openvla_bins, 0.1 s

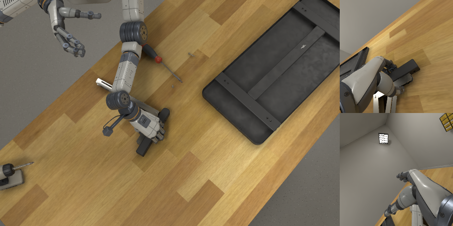R -221 -223 911, 95 31 -1, -29 85 -43, 96, tips 15 -12 123, 21 106 124, 4 106 125, -13 107 122, -28 104 102. L -78 86 1232, 2 34 94, -87 -46 19, 46, tips 15 -14 125, 21 -75 126, 4 -75 126, -13 -75 122, -28 -75 110. Camera 1205, -3 -33 -94

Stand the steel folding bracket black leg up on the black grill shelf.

128 128 128 128 128 128 255 128 128 128 128 128 128 128 128 128 128 128 128 128 128 128 128 128 128 128 128 128 82 129 119 126 128 126 127 128 133 127 128 124 128 128 131 128
